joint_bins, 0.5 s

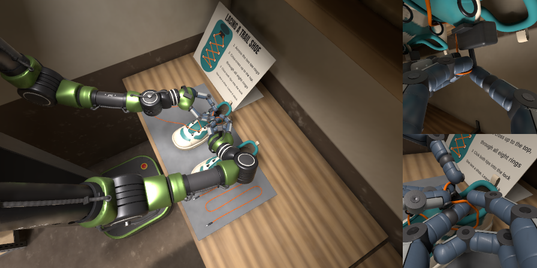R joints 10 15 65 65 -106 -15, 587 -91 156, 49 82 -30, 87 -46 19, 0, tips 0 -8 145, 12 6 145, -12 -21 98. L joints -30 -5 89 -89 -25 -23, 578 -52 172, 67 -65 -35, 74 63 25, 9, tips 0 8 145, 12 -6 145, -12 -29 146. Torso joints 743. Base. Camera 356 -367 800, 19 36 -91, 88 -47 0

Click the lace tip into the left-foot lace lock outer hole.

128 128 129 128 128 128 0 128 128 128 128 128 128 128 128 128 128 127 132 135 127 121 0 128 128 128 128 131 127 128 128 128 128 128 128 128
